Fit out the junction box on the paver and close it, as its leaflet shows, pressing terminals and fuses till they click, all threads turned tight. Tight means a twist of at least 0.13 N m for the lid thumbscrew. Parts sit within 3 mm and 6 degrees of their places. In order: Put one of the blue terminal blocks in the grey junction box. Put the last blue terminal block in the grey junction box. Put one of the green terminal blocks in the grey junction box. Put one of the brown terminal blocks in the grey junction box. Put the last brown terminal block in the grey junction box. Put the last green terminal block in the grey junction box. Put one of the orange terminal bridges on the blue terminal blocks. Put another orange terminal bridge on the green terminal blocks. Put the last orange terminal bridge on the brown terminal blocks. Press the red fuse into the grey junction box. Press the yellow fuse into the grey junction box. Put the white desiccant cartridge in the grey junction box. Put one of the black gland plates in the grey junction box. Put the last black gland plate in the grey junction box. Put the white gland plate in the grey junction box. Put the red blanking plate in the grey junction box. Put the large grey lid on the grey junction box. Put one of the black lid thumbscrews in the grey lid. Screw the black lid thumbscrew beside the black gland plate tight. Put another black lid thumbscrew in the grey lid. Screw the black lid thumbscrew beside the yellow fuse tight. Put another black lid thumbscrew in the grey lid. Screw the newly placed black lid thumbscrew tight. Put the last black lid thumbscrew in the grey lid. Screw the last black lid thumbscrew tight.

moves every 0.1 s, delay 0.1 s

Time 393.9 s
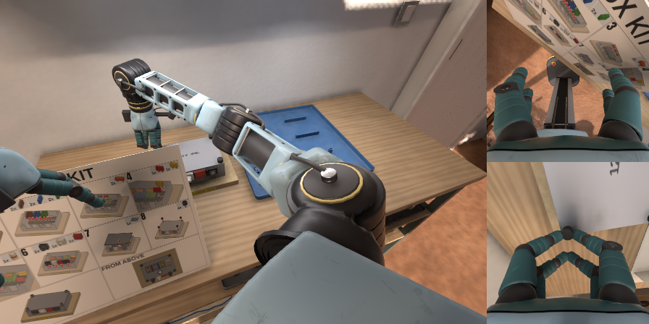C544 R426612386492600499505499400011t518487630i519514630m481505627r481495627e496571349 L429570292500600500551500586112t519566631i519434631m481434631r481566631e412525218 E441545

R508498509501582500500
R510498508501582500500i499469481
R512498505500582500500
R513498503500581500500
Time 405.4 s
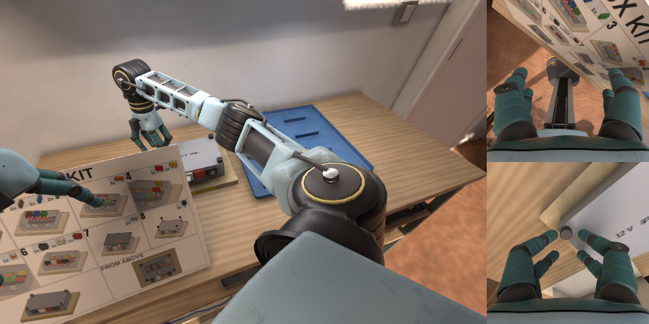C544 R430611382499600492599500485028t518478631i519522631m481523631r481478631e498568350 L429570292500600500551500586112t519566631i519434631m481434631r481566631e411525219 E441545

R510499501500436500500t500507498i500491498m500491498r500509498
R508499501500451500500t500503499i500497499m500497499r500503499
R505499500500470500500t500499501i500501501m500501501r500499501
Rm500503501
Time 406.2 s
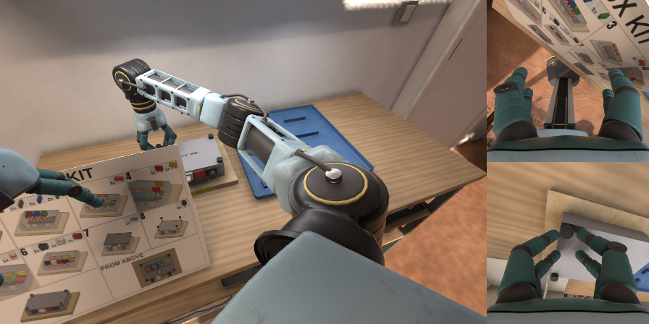C544 R433611383505600493583500556024t518480631i519520631m481520631r481480631e498567351 L429570292500600500551500586112t519566631i519434631m481434631r481566631e411525219 E441545

Rt500501500i500499500m500499500r500501500
hold
Rt500506500i500495500m500496500r500505500
Rm500496500r500505500
Rt500506500i500495500m500496500r500505500
Rt500501500i500495500m500496500r500505500
Rt500502499i500498500m500498500r500502500
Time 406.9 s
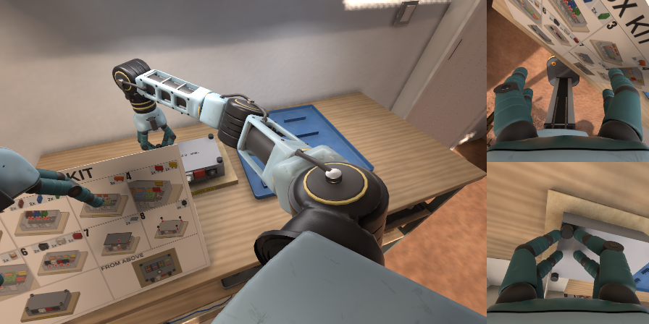C544 R433611383505600493583500556015t518484632i519515631m481515631r481485631e498567351 L429570293500600500551500586112t519566631i519434631m481434631r481566631e411525219 E441545

Rt500511495i500486494m500487494r500514494
Rt500521490i500474486m500475487r500525486
Rt500525487i500468480m500470481r500530480
R500499498500507500500t501530482i500460470m500469476r500531475
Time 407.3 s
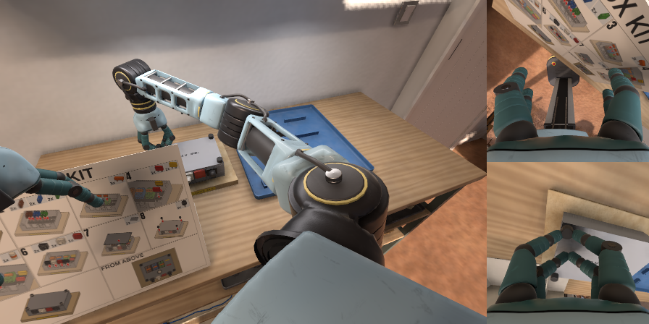C544 R433612382505600493583500556011t518486631i519513630m481506627r481495627e498567351 L429570293500600500551500586112t519566631i519434631m481434631r481566631e411525219 E441545

R498499497500520500500t501531481i500459468m500468474r500532474
R496498497500536500500t501531480i500458466m500467473r500532473
R494498497500550500500
R492498498500559500500t500531481
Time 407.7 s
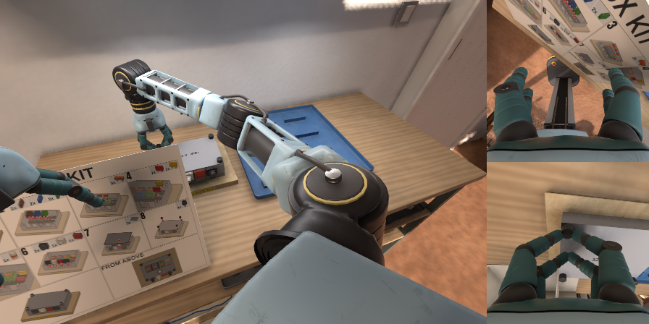C544 R432612382503600492593500537010t519487630i519513630m481505627r481496627e498567351 L429570293500600500551500586112t519566631i519434631m481434631r481566631e411525219 E441545

R491498499501564500500
R492498501501566500500e495507496
R492498503501566500500
R493498504500567500500
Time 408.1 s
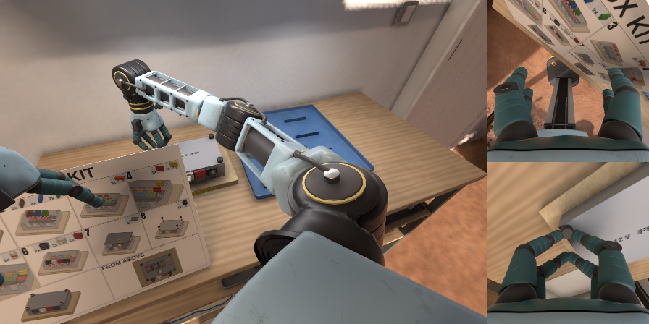C544 R429612382498600492596500472010t518487630i519513630m481505627r481496627e498568350 L429570293500600500551500586112t519566631i519434631m481434631r481566631e412525219 E441545

R494498506500567500500
R496498506501563500500
R498498506501555500500
R500498505501546500500
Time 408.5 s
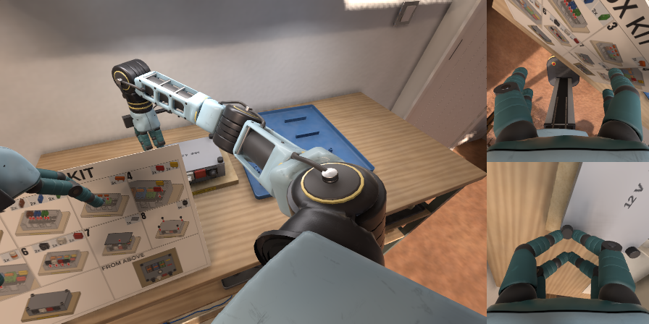C544 R427612384494600495557499418010t518487630i519513630m481505627r481496627e497570349 L429570292500600500551500586112t519566631i519434631m481434631r481566631e412525219 E441545

R501498504500538500500
R502498503500532500500
R503498503500529500500
R503498502501528500500
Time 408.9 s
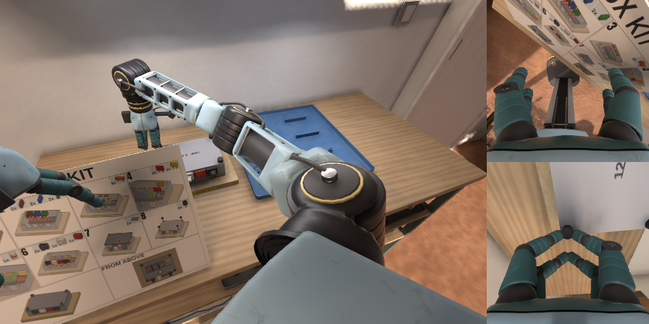C544 R426612385492600498517499401010t518487630i519513630m481505627r481496627e497570349 L429570292500600500551500586112t519566631i519434631m481434631r481566631e412525218 E441545

R503498502501528500500
R504498502500528500500
R504498502500527500500
R504498502500527500500
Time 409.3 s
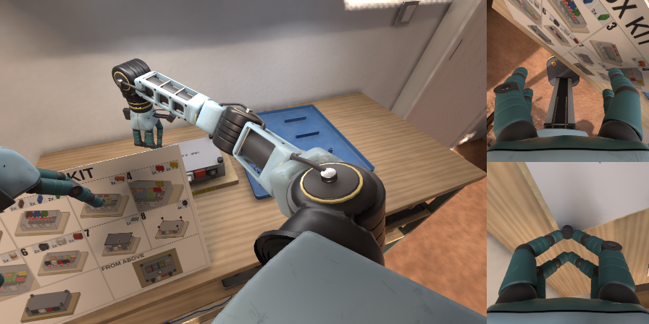C544 R426612387491600501488500401010t518487630i519513630m481505627r481496627e497571349 L429570292500600500551500586112t519566631i519434631m481434631r481566631e412525218 E441545

R505498501500527500500
R505498501500528500500
R505498501500528499500
R505498501500527499500
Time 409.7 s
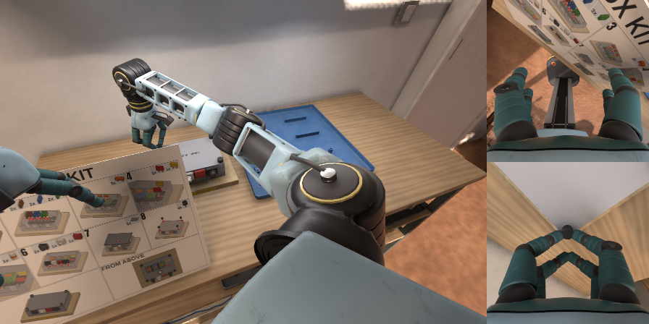C544 R426612388491600503464500407010t518487630i519513630m481505627r481496627e497571348 L429570292500600500551500586112t519566631i519434631m481434631r481566631e412525218 E441545

R505498500500527499500
R506498500500527500500
R506498500500527500500
R506498500500527500500
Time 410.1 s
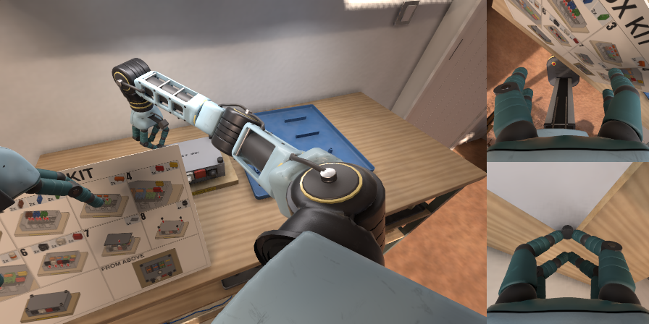C544 R427612389493600505440500420010t518487630i519513630m481505627r481496627e496571348 L429570292500600500551500586112t519566631i519434631m481434631r481566631e412525218 E441545

R506498499500527500500
R506498499500523500500
R505498498500516499500
hold
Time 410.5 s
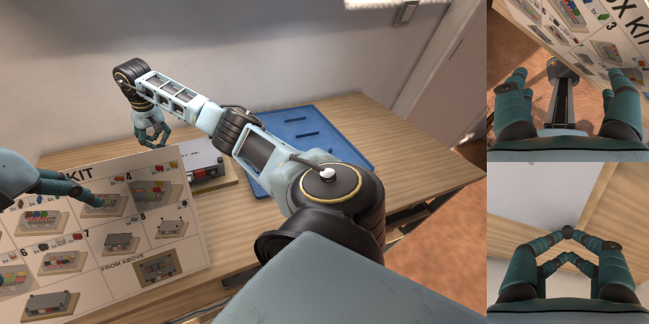C544 R428612390494600507420499440010t517487630i519513630m481505627r481496627e496572348 L429570292500600500551500586112t519566631i519434631m481434631r481566631e412525218 E441545

hold
hold
hold
R502498497
R501498498t501524487i500465476m500474481r500526481
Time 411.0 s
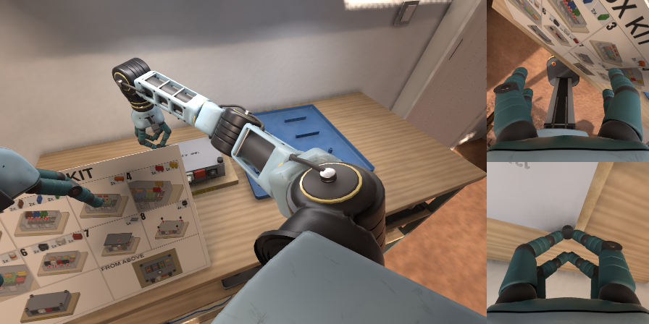C544 R428612390495600507418500442010t517487630i519513630m481505627r481496627e496571348 L429570292500600500551500586112t519566631i519434631m481434631r481566631e412525218 E441545

Rt500508497i500487494m500490495r500510495
Rt500499500i500501500m500501500r500499500
Rt500497500i500503500m500503500r500497500
Rt501495500i500504500m500505500r500495500
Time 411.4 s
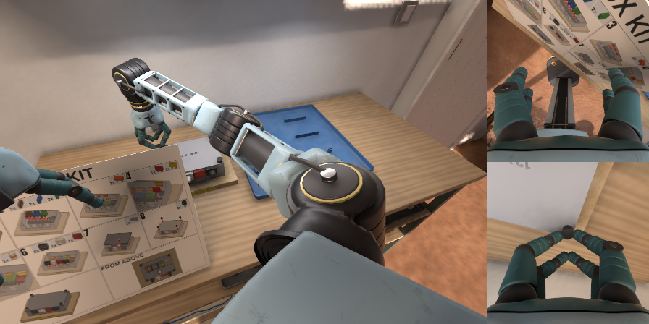C544 R427612391495600507418500442013t517486630i519515631m481507627r481494627e495571348 L429569292500600500551500586112t519566631i519434631m481434631r481566631e411525218 E441545

Rt501492500i500507500m500510502r500489502
Rt501492500i500507500m500511503r500488503
Rt501496500i500505500m500511503r500489503
Rr500492502
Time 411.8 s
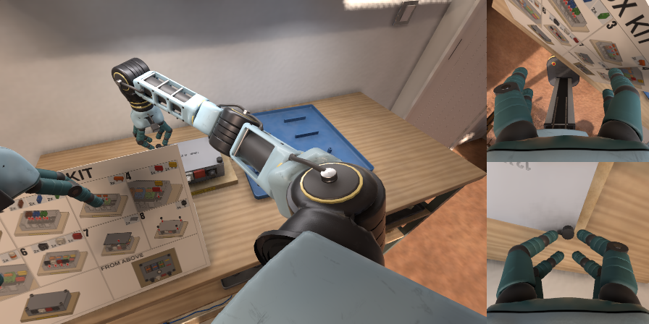C544 R427612391496600507418500443028t518477630i519522631m481516629r481484629e494571348 L429570292500600500551500586112t519566631i519434631m481434631r481566631e411525219 E441545

Rm500505501
Rt500500501m500503501
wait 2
R502499497t500503499i500496499m500495499r500504499
Rt500512496i500482494m500482494r500518494
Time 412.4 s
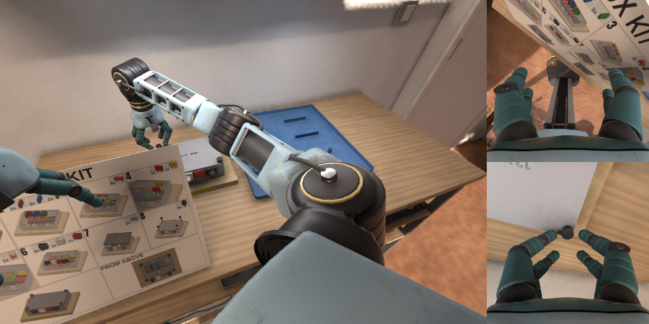C544 R427612391496600507418500443030t518477631i519523631m481522631r481478631e494571348 L429570292500600500551500586112t519566631i519434631m481434631r481566631e411525219 E441545

R502499497t500505500i500496500m500495500r500504500
Rt500503501i500498501m500498501r500502501
Rt500495502i500506503m500501503r500499503
hold
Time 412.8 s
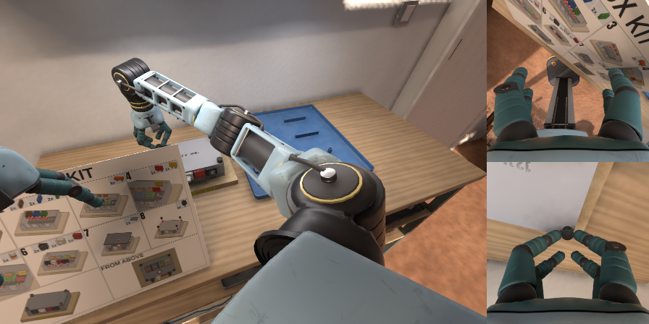C544 R427612390496600507418500443017t518483630i519516630m481514630r481486629e495571348 L429570292500600500551500586112t519566631i519434631m481434631r481566631e411525219 E441545

R501499498t500497500i500503501m500496501r500503501
Rm500495500r500504500
Rm500495500r500505500
Rm500494500r500505500
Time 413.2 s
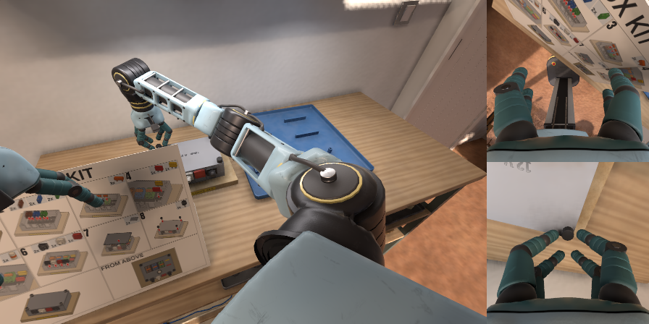C544 R428612390496600507418500443024t518480631i519520631m481512631r481488631e495571348 L429570292500600500551500586112t519566631i519434631m481434631r481566631e411525219 E441545

Rm500495500r500505500
Rm500495500r500505500
Rt500508498i500487496m500489495r500511495
Rt500521491i500469485m500472481r500528482
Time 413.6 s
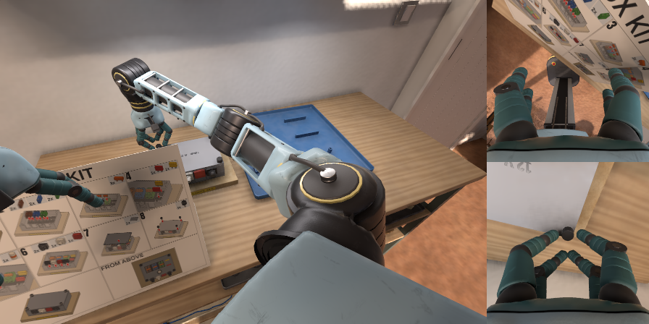C544 R428612390496600507418500443024t518480631i519520631m481507632r481492631e495571348 L429569292500600500551500586112t519566631i519434631m481434631r481566631e411525219 E441545

Rt500504500i500495500m500498499r500503500
Rt500501500i500495499m500492497r500507497
Rt500514495i500477489m500475485r500525485
Rt500526485i500461473m500461467r500539467
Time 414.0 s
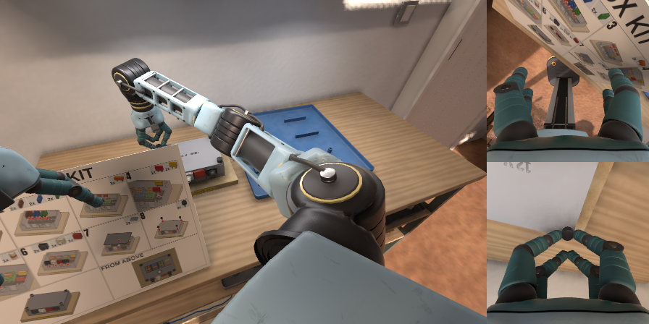C544 R428611390496600507418500443014t518484630i519515631m481506631r481494631e495571348 L429569292500600500551500586112t519566631i519434631m481434631r481566631e411525219 E441545

Rt500529482i500458466m500458460r500542461
R501499499500501500500t500529482i500458466m500458460r500542461
R502499499500508500500t500528483e497503496
R503499500500516500500
R504499500501522500500
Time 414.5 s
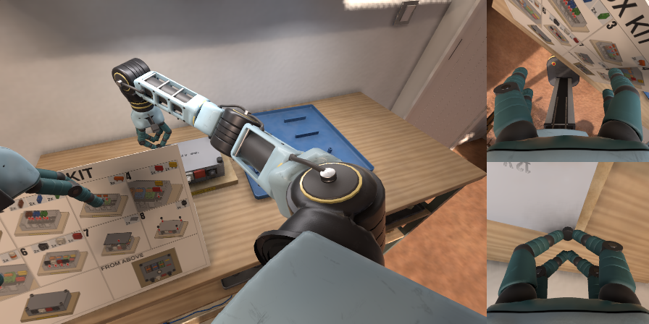C544 R428612390496600507416500446010t518487629i519513630m481504631r481495631e495572348 L429570292500600500551500586112t519566631i519434631m481434631r481566631e411525219 E441545

R505499500501526500500
R505499500501527500500
R505499500500526500500
R504499500500519500500
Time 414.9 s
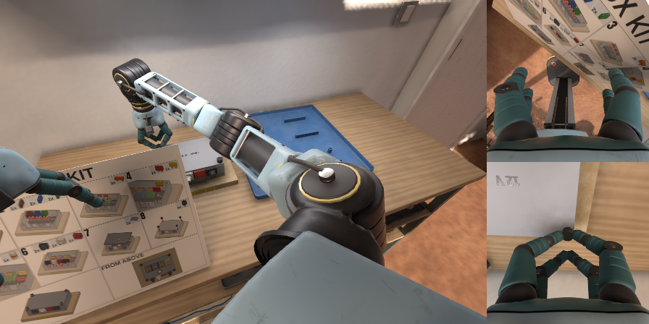C544 R429612391497600508406500466010t517487629i519513630m481504631r481495631e495573348 L429570293500600500551500586112t519566631i519434631m481434631r481566631e411525219 E441545

R503499499500512500500
hold
R501499499500499500500
hold
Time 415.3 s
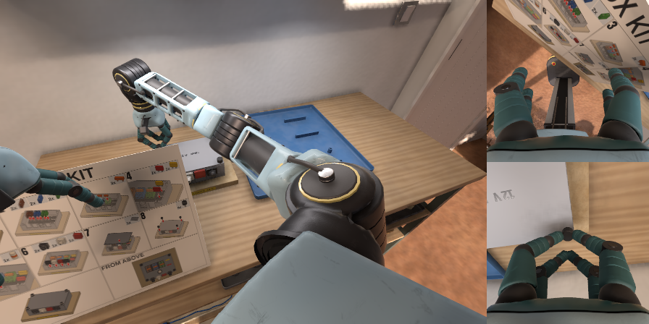C544 R430612391498600508402500482010t517487629i519513630m481504631r481495631e495573348 L429570293500600500551500586112t519566631i519434631m481434631r481566631e411525219 E441545

hold
hold
hold
Rt501523488i499464475m500464471r500536471
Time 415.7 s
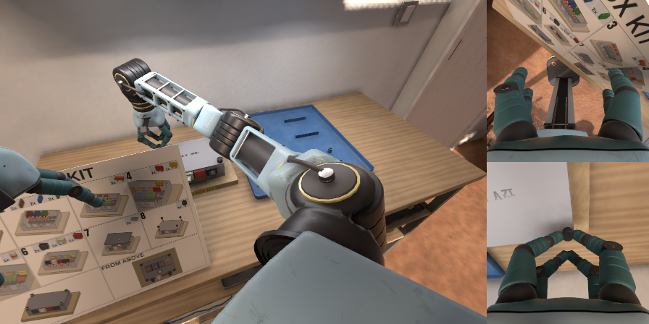C544 R429612391498600508402500479011t517486629i519514630m481504631r481495631e495573348 L429570293500600500551500586112t519566631i519434631m481434631r481566631e411525219 E441545

Rt501509496i500484493m500484491r500516491
Rt500499500i500501500m500501500r500499500
Rt500497500i500503500m500503500r500497500
Rt500495500i500504500m500505500r500495500
Rt501491501i500507500m500514500r500487500
Rt501493501i500507500
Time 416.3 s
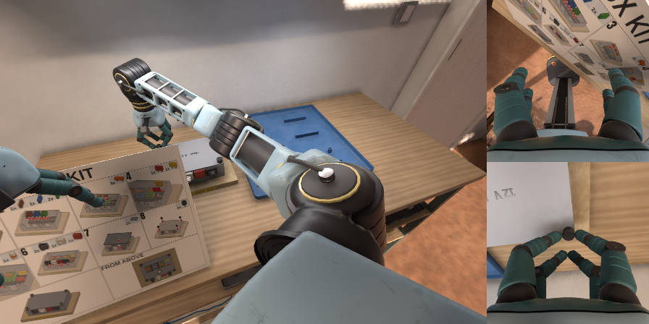C544 R429612391498600508402500480021t517481629i519519630m481510631r481489631e495573348 L429570293500600500551500586112t519566631i519434631m481434631r481566631e411525219 E441545

Rt501498501i500505500m500511500r500490500
R500498497t501501501i500500501
R500491497
R501483498
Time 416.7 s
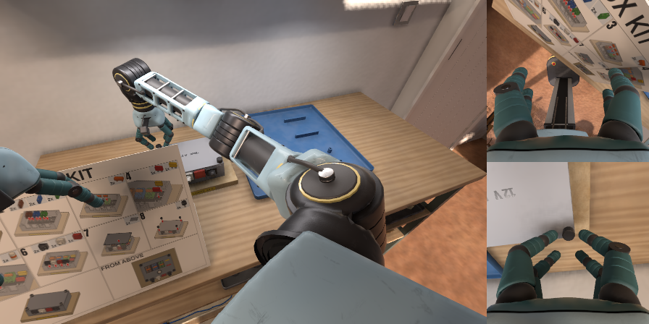C544 R429612391498600508402500480028t518479631i519523631m481520631r481480631e495573348 L429570292500600500551500586112t519566631i519434631m481434631r481566631e411525219 E441545

R501470498i500499500
R503458497
R508444491e502476507
R515434483e512472512
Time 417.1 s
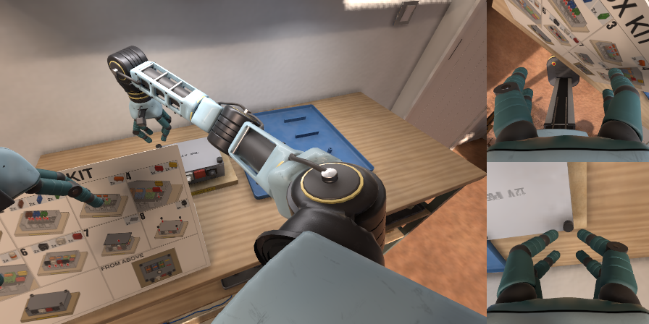C544 R430603391498600508402500480026t519479631i519521631m481521631r481479631e494570348 L429570292500600500551500586112t519566631i519434631m481434631r481566631e411525218 E441545

R528442471e533480517
R540460459e551485521
R543482457e556493518
R538497462e549494513
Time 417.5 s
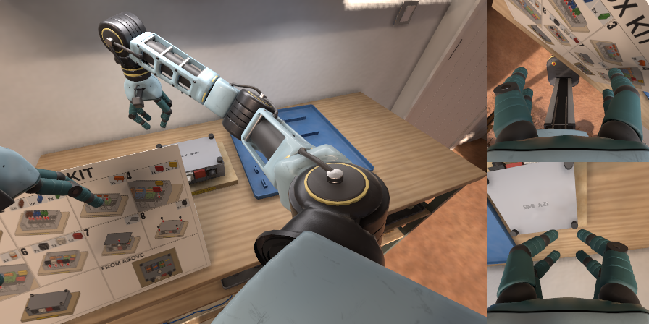C544 R439586381497599510402499480026t519479631i519521631m481521631r481479631e507563355 L429569293500600500551500586112t519566631i519434631m481434631r481566631e411525219 E441545

R525503474e531495507
hold
R506502493
hold
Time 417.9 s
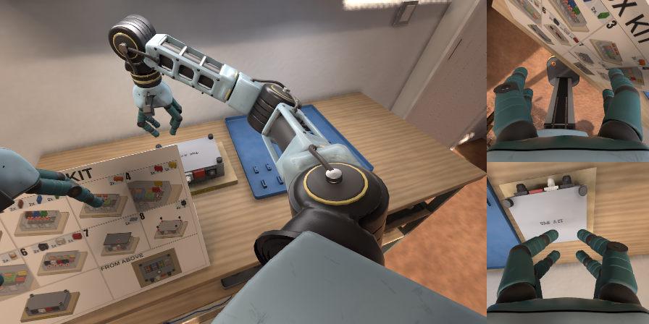C544 R445587375498600509402500480026t519479631i519521631m481521631r481479631e515562357 L429570293500600500551500586112t519566631i519434631m481434631r481566631e411525219 E441545

R502500497
hold
hold
hold
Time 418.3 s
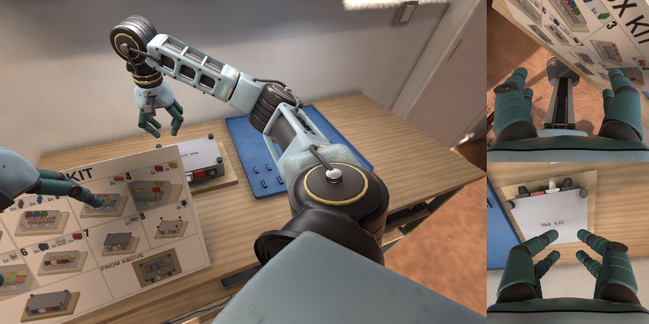C544 R445587375498600508402500480026t519479631i519521631m481521631r481479631e515562357 L429570292500600500551500586112t519566631i519434631m481434631r481566631e411525219 E441545

hold
hold
hold
hold
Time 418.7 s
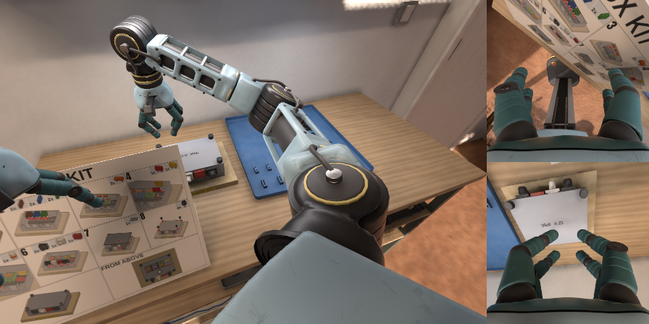C544 R445587375498600508402500480026t519479631i519521631m481521631r481479631e515562357 L429570293500600500551500586112t519566631i519434631m481434631r481566631e411525219 E441545

hold
hold
hold
hold
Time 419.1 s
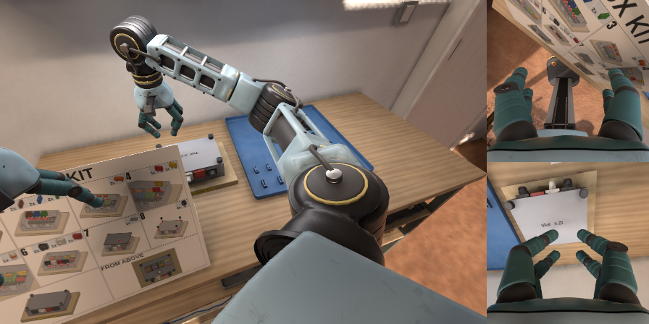C544 R445587375498600508402500480026t519479631i519521631m481521631r481479631e515562357 L429570293500600500551500586112t519566631i519434631m481434631r481566631e411525219 E441545

done
